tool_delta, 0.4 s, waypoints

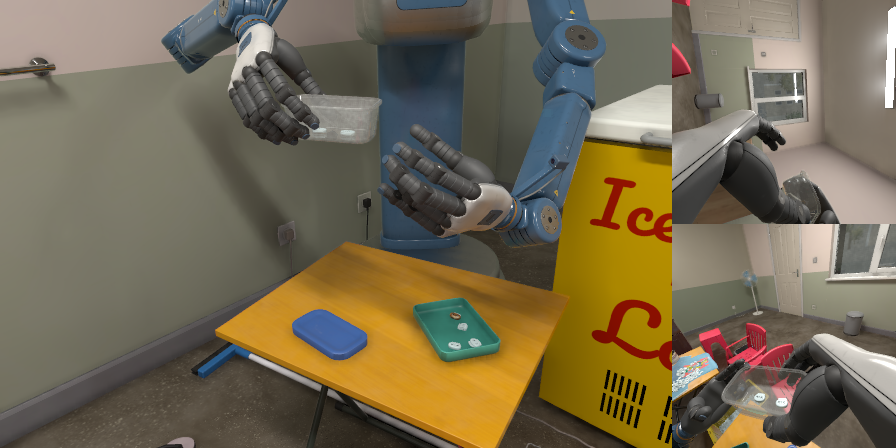R -43 151 797, 61 75 -24, -35 -1 -94, 67, tips 22 16 177, 30 105 178, 6 104 178, -18 102 172, -39 101 155. L 104 190 732, -74 -62 26, 34 -1 94, 114, tips 22 1 177, 30 -134 178, 6 -134 178, -18 -74 170, -48 -101 160. Camera 1105, -2 39 92, 100 6 0

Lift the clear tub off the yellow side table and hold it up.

R506510493500501498486t501528497i499484497m500492498r500497500l500500500 L500501499499500501501t500500500i500499500m500500500r500500500l500500500
